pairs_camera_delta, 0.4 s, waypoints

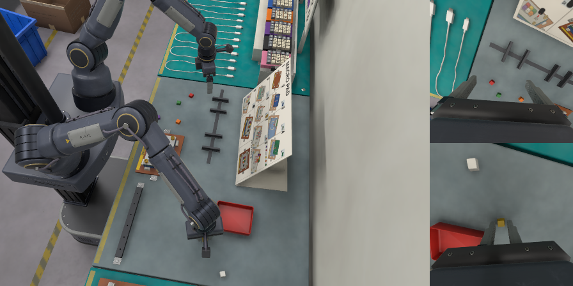R -34 312 1085, -2 53 85, -99 12 -10, 26. L -31 -257 1323, -2 53 84, 18 83 -52, 110. Base. Camera 1912, 2 -53 -85

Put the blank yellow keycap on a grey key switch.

R: position x=+0 y=+6 z=+12 rotation rx=+0.0 ry=+0.2 rz=+0.1 grip=-4 | L: position x=+0 y=+0 z=+0
